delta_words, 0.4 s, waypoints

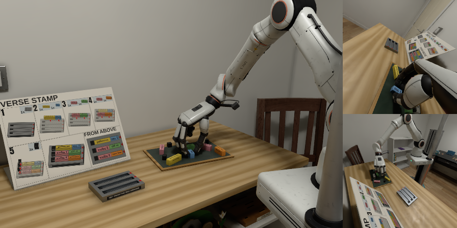R 87 508 1188, -7 100 -2, -95 -7 -30, 23, tips 22 45 177, 33 89 178, 9 89 178, -14 57 94, -30 55 85. Camera 548, 1 29 96, 100 -2 0

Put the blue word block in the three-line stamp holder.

R right 0 tipaway 0 close 7t500504500i500496500m500496500r499500500l500500500
